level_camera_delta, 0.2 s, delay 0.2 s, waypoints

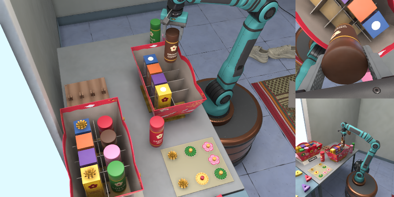R 116 854 1076, 0 100 0, -97 -1 24, 61. Base. Camera 1188, 0 77 64, 100 -1 0

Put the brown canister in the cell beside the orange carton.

R511512485499501500490 B500500500
